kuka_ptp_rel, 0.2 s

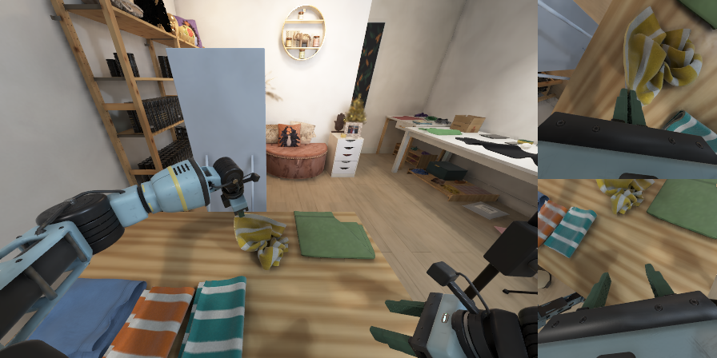R joints 108 64 -93 137 -112 48 22, 417 -138 470, 35 55 -76, 84 -54 0, 61. L joints 104 39 -80 77 -110 80 -11, 654 281 443, 30 2 -95, -72 -65 -24, 3. Torso joints 434. Base. Head 17 29. Camera 186 27 872, 84 26 -48, 30 -96 0

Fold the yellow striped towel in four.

R: PTP_REL {A1 -0.01, A2 0.05, A3 -0.01, A4 -0.01, A5 0.04, A6 -0.04, A7 -0.07}
L: PTP_REL {A1 3.16, A2 -0.52, A3 -0.16, A4 2.55, A5 -1.25, A6 3.06, A7 -0.76}
L: GRIP(4.3)
